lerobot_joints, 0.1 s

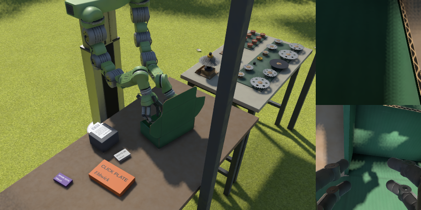R joints 13 13 51 63 53 -132 -52, 641 -305 924, 40 -1 -91, 1 100 0, 53, tips 18 -34 146, 18 35 147, -18 34 146, -18 -35 147. L joints -34 21 33 48 -4 -78 -30, 691 -95 821, 70 2 -72, -2 100 0, 4, tips 18 12 145, 18 -8 146, -18 -14 145, -18 6 146. Torso joints 614. Base. Camera 1417 -1246 2002, -49 60 -63, 77 64 1
{"right_j1.pos": 12.9, "right_j2.pos": 13.3, "right_j3.pos": 51.3, "right_j4.pos": 63.4, "right_j5.pos": 53.1, "right_j6.pos": -131.6, "right_j7.pos": -52.1, "right_grip.pos": 42, "right_thumb_x.pos": 18.2, "right_thumb_y.pos": -34.3, "right_thumb_z.pos": 146.3, "right_index_x.pos": 18.4, "right_index_y.pos": 34.7, "right_index_z.pos": 146.7, "right_middle_x.pos": -18.4, "right_middle_y.pos": 34.3, "right_middle_z.pos": 146.2, "right_ring_x.pos": -18.4, "right_ring_y.pos": -34.5, "right_ring_z.pos": 146.9, "left_j1.pos": -34.2, "left_j2.pos": 21.4, "left_j3.pos": 32.8, "left_j4.pos": 47.7, "left_j5.pos": -4.4, "left_j6.pos": -77.9, "left_j7.pos": -29.7, "left_grip.pos": 3, "left_thumb_x.pos": 18.2, "left_thumb_y.pos": 11.6, "left_thumb_z.pos": 145.5, "left_index_x.pos": 18.4, "left_index_y.pos": -8.2, "left_index_z.pos": 145.7, "left_middle_x.pos": -18.4, "left_middle_y.pos": -14.2, "left_middle_z.pos": 145.4, "left_ring_x.pos": -18.4, "left_ring_y.pos": 5.8, "left_ring_z.pos": 145.7, "t1.pos": 613.9, "forward.pos": 0.0, "left.pos": 0.0, "turn_left.pos": 0.0}

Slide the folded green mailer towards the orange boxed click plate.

{"right_j1.pos": 12.9, "right_j2.pos": 13.3, "right_j3.pos": 51.2, "right_j4.pos": 63.4, "right_j5.pos": 53.1, "right_j6.pos": -131.6, "right_j7.pos": -52.1, "right_grip.pos": 42, "right_thumb_x.pos": 18.2, "right_thumb_y.pos": -34.4, "right_thumb_z.pos": 146.3, "right_index_x.pos": 18.4, "right_index_y.pos": 35.1, "right_index_z.pos": 146.8, "right_middle_x.pos": -18.4, "right_middle_y.pos": 34.7, "right_middle_z.pos": 146.2, "right_ring_x.pos": -18.4, "right_ring_y.pos": -34.2, "right_ring_z.pos": 146.8, "left_j1.pos": -34.0, "left_j2.pos": 23.9, "left_j3.pos": 31.4, "left_j4.pos": 45.8, "left_j5.pos": -5.0, "left_j6.pos": -76.7, "left_j7.pos": -29.7, "left_grip.pos": 0, "left_thumb_x.pos": 18.3, "left_thumb_y.pos": -5.6, "left_thumb_z.pos": 137.0, "left_index_x.pos": 18.4, "left_index_y.pos": 17.4, "left_index_z.pos": 130.9, "left_middle_x.pos": -18.4, "left_middle_y.pos": 10.8, "left_middle_z.pos": 133.4, "left_ring_x.pos": -18.4, "left_ring_y.pos": -19.6, "left_ring_z.pos": 129.9, "t1.pos": 613.9, "forward.pos": 0.1, "left.pos": -0.1, "turn_left.pos": 0.0}
